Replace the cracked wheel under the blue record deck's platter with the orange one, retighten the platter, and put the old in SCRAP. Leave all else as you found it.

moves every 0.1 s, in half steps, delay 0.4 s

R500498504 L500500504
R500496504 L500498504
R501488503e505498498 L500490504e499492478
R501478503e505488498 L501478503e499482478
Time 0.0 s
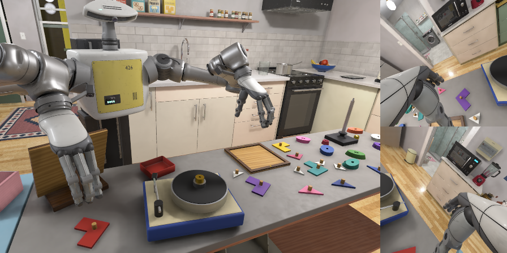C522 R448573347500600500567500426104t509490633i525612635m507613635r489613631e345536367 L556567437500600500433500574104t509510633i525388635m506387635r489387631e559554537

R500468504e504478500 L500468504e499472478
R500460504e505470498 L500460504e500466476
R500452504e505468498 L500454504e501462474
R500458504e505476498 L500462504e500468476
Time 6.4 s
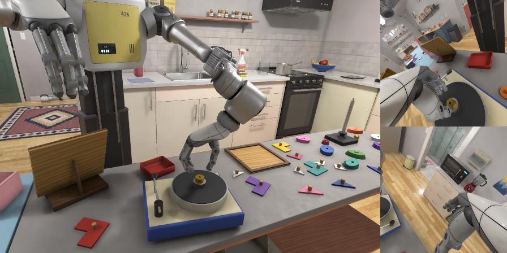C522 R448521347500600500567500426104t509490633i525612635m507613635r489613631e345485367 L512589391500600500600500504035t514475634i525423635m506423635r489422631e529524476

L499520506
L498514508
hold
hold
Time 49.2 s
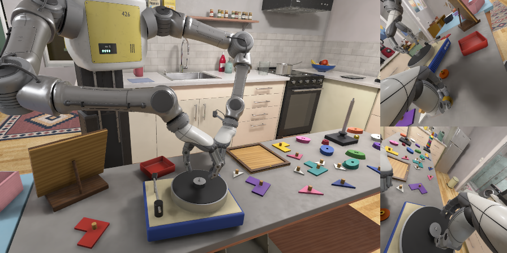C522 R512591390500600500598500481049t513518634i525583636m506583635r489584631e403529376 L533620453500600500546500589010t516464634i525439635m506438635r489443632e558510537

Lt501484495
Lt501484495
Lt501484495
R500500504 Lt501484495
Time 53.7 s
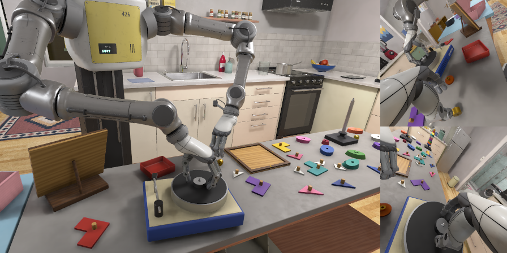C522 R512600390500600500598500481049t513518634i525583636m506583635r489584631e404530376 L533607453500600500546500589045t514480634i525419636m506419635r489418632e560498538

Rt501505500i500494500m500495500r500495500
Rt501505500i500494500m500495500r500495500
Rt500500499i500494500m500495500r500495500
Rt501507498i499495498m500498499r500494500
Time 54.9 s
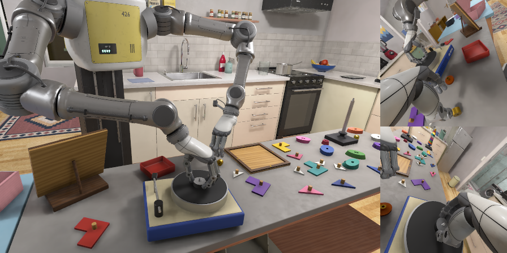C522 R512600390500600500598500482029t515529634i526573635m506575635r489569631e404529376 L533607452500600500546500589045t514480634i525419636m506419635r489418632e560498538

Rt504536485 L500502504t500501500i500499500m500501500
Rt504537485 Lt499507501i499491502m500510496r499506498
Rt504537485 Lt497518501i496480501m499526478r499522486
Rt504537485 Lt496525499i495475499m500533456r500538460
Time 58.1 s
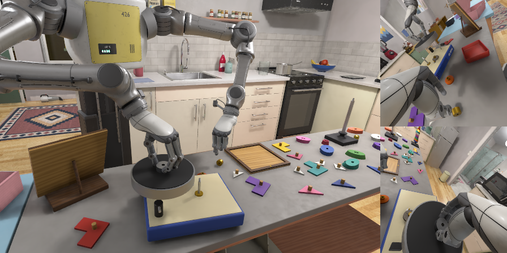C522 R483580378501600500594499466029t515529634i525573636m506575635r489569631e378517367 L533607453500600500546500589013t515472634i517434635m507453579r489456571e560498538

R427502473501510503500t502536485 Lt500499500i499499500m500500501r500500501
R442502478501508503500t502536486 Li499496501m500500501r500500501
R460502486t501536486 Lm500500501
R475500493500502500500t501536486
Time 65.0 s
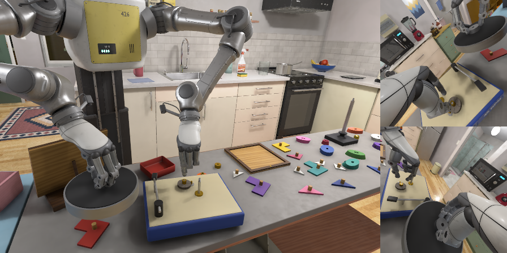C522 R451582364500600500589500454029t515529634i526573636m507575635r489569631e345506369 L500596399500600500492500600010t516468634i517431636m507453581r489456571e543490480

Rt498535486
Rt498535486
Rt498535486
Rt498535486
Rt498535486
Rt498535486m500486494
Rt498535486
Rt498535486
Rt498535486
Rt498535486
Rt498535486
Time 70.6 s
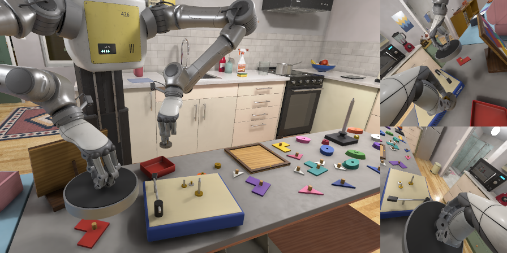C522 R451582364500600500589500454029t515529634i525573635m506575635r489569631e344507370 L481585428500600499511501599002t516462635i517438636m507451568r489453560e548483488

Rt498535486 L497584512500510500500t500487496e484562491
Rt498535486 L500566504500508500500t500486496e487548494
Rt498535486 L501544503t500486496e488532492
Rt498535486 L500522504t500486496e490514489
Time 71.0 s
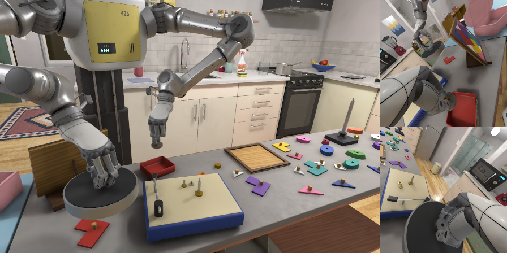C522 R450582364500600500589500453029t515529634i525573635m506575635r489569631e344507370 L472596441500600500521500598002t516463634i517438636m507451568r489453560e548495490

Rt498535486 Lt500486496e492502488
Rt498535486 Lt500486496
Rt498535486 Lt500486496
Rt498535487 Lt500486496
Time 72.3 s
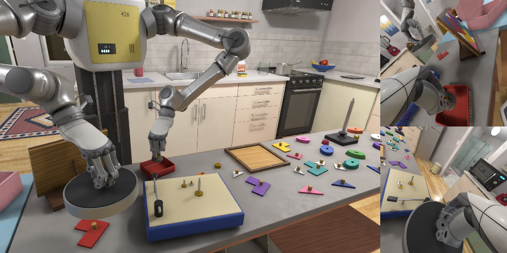C522 R451582364500600500589500454029t515529634i525573635m506575635r489569631e344507370 L472609441500600500525500597002t516462634i517438636m507451568r489453560e547507491

Rt497535486 L501524503t500487496i503513495e489516491
Rt497535487 L501518503t499487496i502513495e489514491
Rt497535487 L498514504t500487496e490510489
Rt497535486 Lt499487496i501512496e491504487
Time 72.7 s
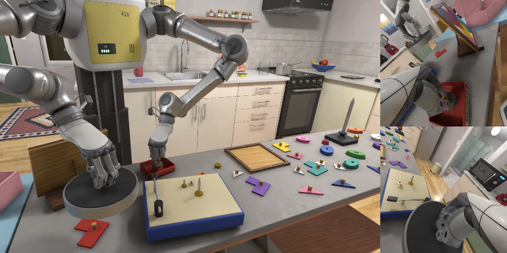C522 R451582364500600500589500454029t515529634i525573635m506575635r489569631e344507370 L472616441500600501525499597002t516462634i517438636m507451568r489453560e545513492

Rt497535486 L500504504t499487496
Rt497535486 Lt499487496i502513496
Rt497535487 Lt499487496
Rt497535487 Lt500490497i502511496
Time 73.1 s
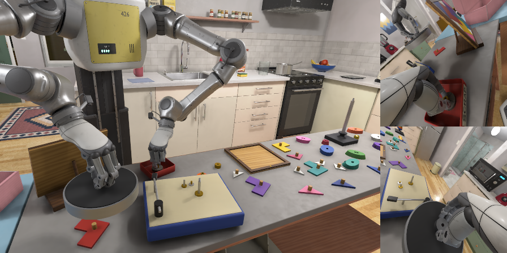C522 R451582364500600500589500454029t515529634i525573635m506575635r489569631e344507370 L472620441500600500525500597001t516462634i517438635m507451568r489453560e544516492

Rt497535486 Lt500496499i501504499
Rt497535486 Lt500501500i500499500
Rt497535486
Rt497535487 L500498504i500499500
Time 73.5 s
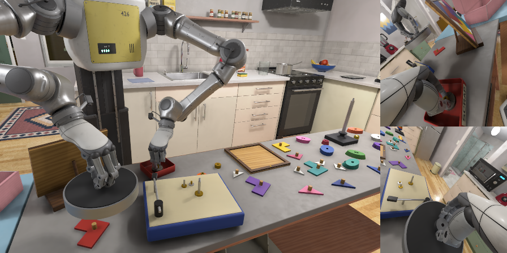C522 R451583364500600500589500454029t515529634i525573635m506575635r489569631e344507370 L472620441500600500525500597001t516462634i517438636m507451568r489453560e544517493

Rt496535487 L500486504t500501500i500499500
Rt496535486 L501472503t500502500i500497500e498472479
Rt496535486 L501454503498496499500t499505499i499494499m500500502r500501503e502458477
Rt496535486 L501438503500492500500t499504500i499495500m500503505r500501505e504450478
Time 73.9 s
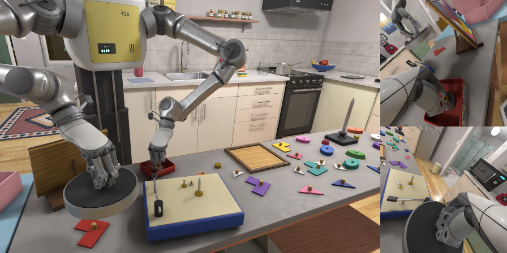C522 R451583364500600500589500454029t515529634i525573635m506575635r489569631e344507370 L472620441500600500525500597004t516464634i517436636m507451568r489453560e544517493

Rt496535487 L517444501500482500500t500502500i499497500m500500506r500501506e508454488
Rt496535487 L539460496500474500500m500502506r500501506e510466502
Rt496535486 L567480489500468500500m500500507r500501505e515474516
Rt496535486m501487495 L591494484500462500500r500502504e518476524
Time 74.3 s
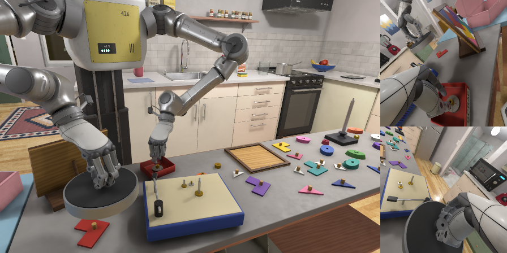C522 R451582364500600500589500454029t515529634i525573635m506575635r489569631e344507370 L472614441500600500524500597007t516466634i517433636m507451568r489453561e546512492

Rt496535486 L603498481498460499500m499499504r500502503e516482527
Rt496535486 L606500480498460499500e513484524
Rt496535486 L605502482500460500500m500500502e510486518
Rt496535486 L601504482500462500500m500500501e504488506
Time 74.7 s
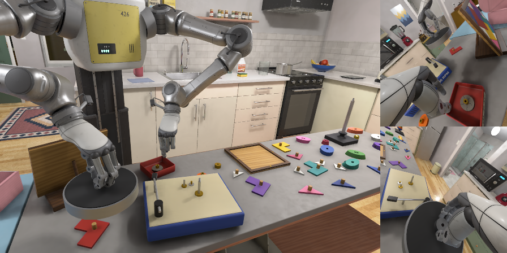C522 R451583364500600500589500454029t515529634i525573635m506575635r489569631e344507370 L483604439500600500502500600010t515468634i516430636m507454577r489455569e550504495

Rt496535486 L581516487499468497500
Rt496535486 L557526491499478497500
Rt496535486 L530532496499488497500
Rt496535486 L510532502
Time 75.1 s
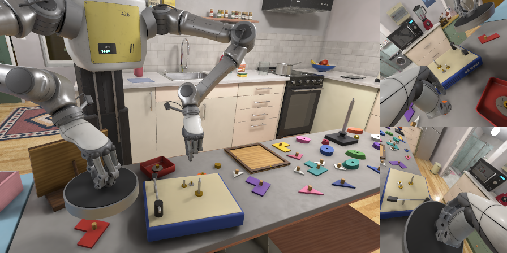C522 R451582364500600500589500454029t515528634i525572635m507575635r489569631e344507370 L506604434499600500471500596010t515468634i516430636m507453580r489457571e554500504

Rt496535486 L500522504500500500500
Rt496535486 L498508504
Rt496535486
Rt496535486 L498500504
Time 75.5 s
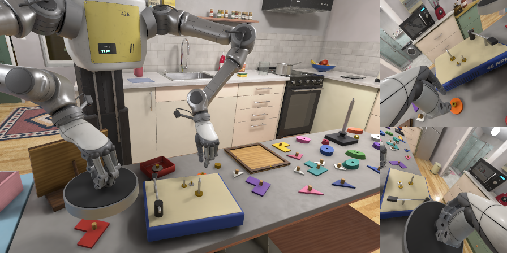C522 R451583364500600500589500454029t515528634i525572635m507575635r489569631e344507370 L517610431500600500458500591010t515468634i516430636m507453580r489457571e555503507

Rt496535486
Rt496535486
Rt496535486
Rt496535486
Rt496535486
Rt496535486
Rt496535486 L500502504
Rt496535486 L500510504
Rt496535486 L501520503e488514477
Rt496535486 L501530503e487522476
Rt496535486 L501534503e486526478
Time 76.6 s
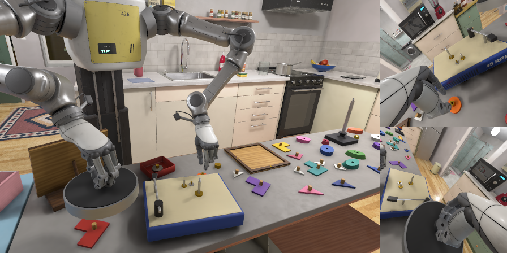C522 R451582364500600500589500454029t515528634i525572635m507575635r489569631e344507370 L517611431500600500458500591010t515468634i516430636m507453580r489457571e554505507

Rt496535486 L501528503
Rt496535486 L499520502
Rt496535486 L500514504
Rt496535486 L500510504
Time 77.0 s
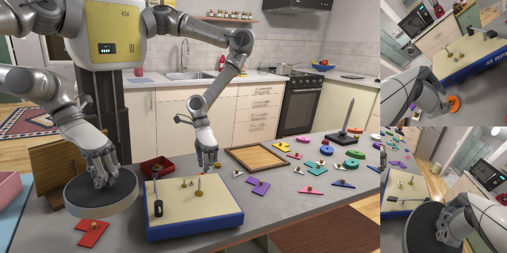C522 R451583364500600500589500454029t515528634i525572635m507575635r489569631e344507370 L517615431500600500458500591010t515468634i516430636m507453580r489457571e553508506

Rt496535486
Rt496535486 L501504503
Rt496535486
Rt496535486
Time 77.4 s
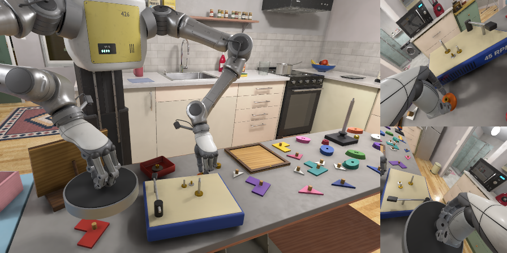C522 R451582364500600500589500454029t515528634i525572635m507575635r489569631e344507370 L517620431500600500458500591010t515468634i516430636m507453580r489457571e552512506

Rt496535486 Lt500499500i500503500
Rt496535486m499487495 Lt501495500i501507500
Rt496535486
Rt496535486 Lt501495500i501508499
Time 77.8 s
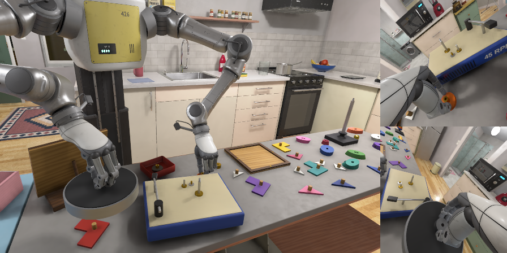C522 R451583364500600500589500454029t515528634i525572635m507575635r489569631e344507370 L517621431500600500458500591010t515468634i516430636m507453580r489457571e552512506

Rt496535487 Lt500501500i501509499
Rt496535487 Lt500501500i501508500
Rt496535487 Lt501495498i501505498
Rt496535487 Lt501488497i501507497m500500497r500499498
Rt496535486 L497502505t502483495i502511494r500500497
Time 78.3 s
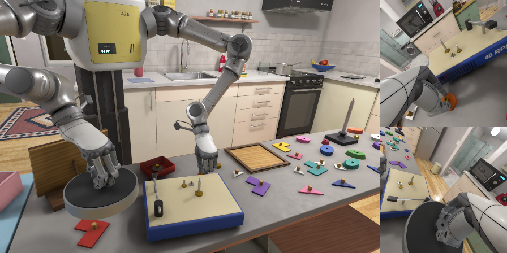C522 R451582364500600500589500454029t515529634i525572635m506575635r489569631e344507370 L517621431500600500458500591004t516465635i517435636m507453580r489457571e552512506

Rt496535486 Lt502485496m500500496r500500497
Rt496535486 Lt501486496i502513495m500500497r500500497
Rt496535487 L501500503t501487496m500500497r500500497
Rt496535487 Lt501487496m500500497r500500497
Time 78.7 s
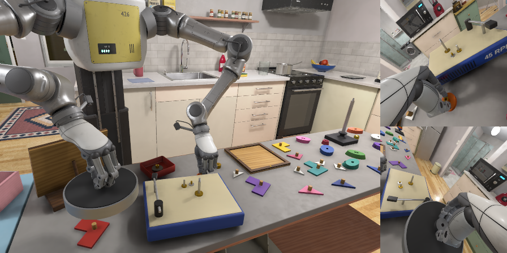C522 R451583363500600500589500454029t515528634i525572635m506575635r489569631e344507370 L517621431500600500458500591003t516465634i517439636m507453580r489457571e552512506

Rt496535487 Lt501487496m500500497r500500497
Rt496535486 Lt501487496m500500497r500499497
Rt496535486 L500496504t501487496m500500497r500499497
Rt496535487 L500484504t501487496m500500497r500499497
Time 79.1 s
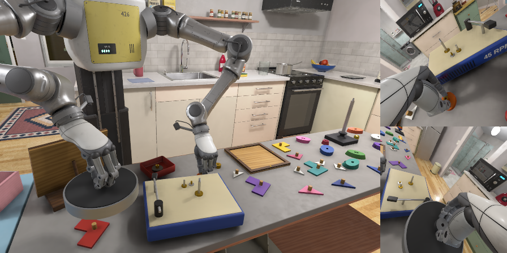C522 R451582364500600500589500454029t515529634i525572635m506575635r489569631e344507370 L517621431500600500458500591001t516463634i517438635m507453575r489456567e552513506

Rt495535487 L500470504500502500500t501487496m500500497r500499498
Rt495535487 L500454504500506500500t501487496m500499497e504460482
Rt495535486 L499436502498510499500t501487496r500498499e508444484
Rt495535486 L499420502500512500500t501487496e511428490
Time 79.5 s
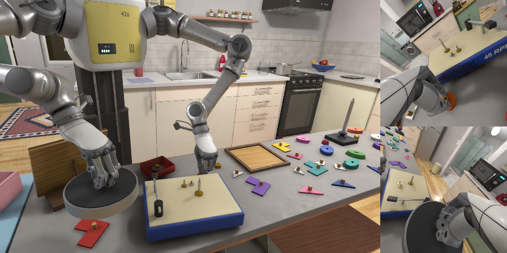C522 R451582364500600500589500454029t515529634i525572635m506575635r489569631e344507370 L517621431500600500458500591001t516463634i517438635m507453572r489456563e552512506

Rt495535487 L499410502502514501500t501487496e508414486
Rt495535487 L497406497500514500500t501487496e502414481
Rt495535487 L487416481500516500500t501487496e495424467
Rt495535486 L475440458500518500500t501487496e484442444
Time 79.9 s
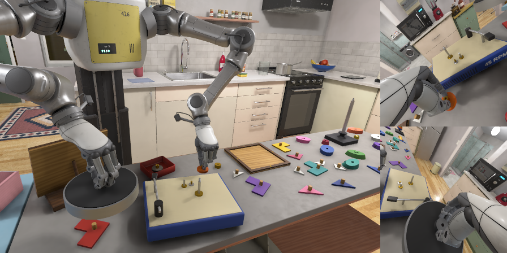C522 R451582364500600500589500454029t515529634i525572635m506575635r489569631e344507370 L517610431500600499462501592002t516463634i517438635m507452568r489454561e555504507

Rt495535486 L467464437502516501500t501487496e469464420
Rt495535487 L461482423502514501500t501487496e461482407
Rt495535487 L456496418500514500500t501487496e456496405
Rt495535487 L456500418498514499500t501487496e448502403
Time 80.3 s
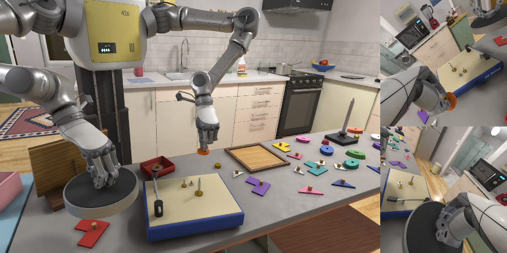C522 R451582364500600500589500454029t515529634i525572635m506575635r489569631e344507370 L515591429500600499472501596002t516463634i517438635m507451568r489453560e557486507

Rt495535486 L460506429498514499500t501487496
Rt495535486 L469520448497510501500t501487496
Rt495535487 L482538467497506501500t501487496
Rt495535487 L492552488t501487496
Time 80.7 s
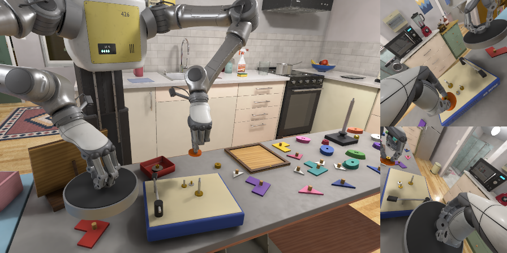C522 R451583363500600500589500454029t515529634i525572635m506575635r489569631e344507370 L507586412500600501484499599002t516463634i517438635m507451568r489453560e550480492

Rt495535487 L497552501t501487496e481552478
Rt495535486 L502542505t501487496
Rt495535486 L502526505t501487496
Rt495535486 L499512506t501487496
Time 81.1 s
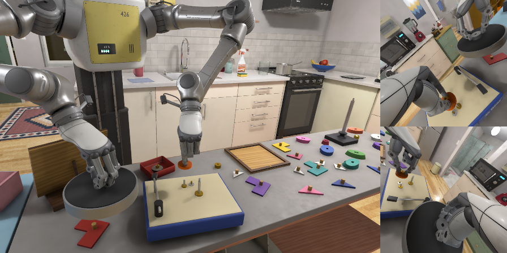C522 R450583363500600500589500454029t515529634i525572635m506575635r489569631e344507370 L500589400500600500491500600002t516463634i517438635m507451568r489453560e544485481

Rt495535487 Lt501487496
Rt495535487 Lt501487496
Rt495535487 Lt501487496
Rt495535486 Lt501487496
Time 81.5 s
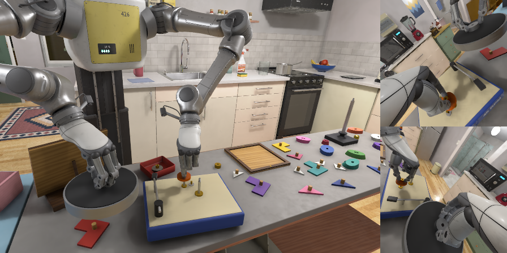C522 R451583364500600500589500454029t515529634i525572635m506575635r489569631e344507370 L500599398500600500492500600002t516463634i517438635m507451568r489453560e543493480

Rt495535486 Lt501487496
Rt495535486 Lt501487496
Rt495535487 Lt501487496
Rt495535487 Lt501487496
Rt495535486 L503502503t501487496
Rt495535486 L503504503t501487496
Rt495535486 L503508503t501487496
Rt495535486 L500510504t501487496
Rt495535486 L500510504t501487496
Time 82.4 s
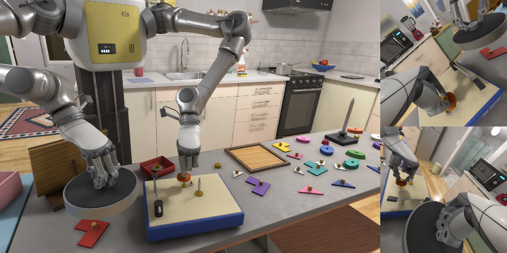C522 R451582364500600500589500454029t515529634i525572635m506575635r489569631e344507370 L500600398500600499492500600002t516463634i517438635m507451568r489453560e543494480

Rt495535487 L500510504t501487496
Rt495535487 L500510504t500487496
Rt495535486 L500510504t500487496
Rt495535486 L498510504t500487496
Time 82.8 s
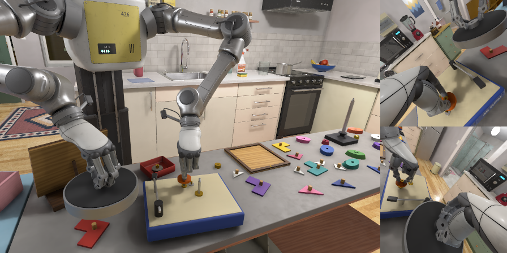C522 R451582364500600500589500454029t515529634i525572635m506575635r489569631e344507370 L500601398500600500492500600002t516463634i517438635m507451568r489453560e543495481

Rt495535486 L498510504t500487496
Rt494535487 L500510504t500487496
Rt494535487 L500510504t500487496
Rt494535486 L500510504t500487496
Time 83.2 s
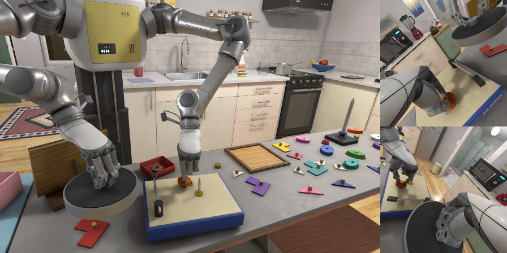C522 R451582364500600500589500454029t515529634i525572635m506575635r489569631e344507370 L500603398500600500492500600002t516463634i517438635m507451568r489453560e543497481

Rt494535486 L500508504t500487496
Rt494535486 Lt500487496
Rt494535486 L500502504t500487496
Rt494535486 Lt500487496
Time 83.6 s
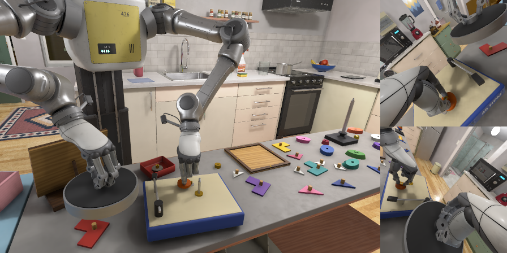C522 R451582364500600500589500454029t515529634i525572635m506575635r489569631e344507370 L500606398500600500492500600002t516463634i517438635m507451568r489453560e542499481

Rt494535486 Lt500487496
Rt494535486 Lt500493498i501507498
Rt494535486 Lt500499500i500501500
Rt494535486 L500500504500498500500t500501500i500499500
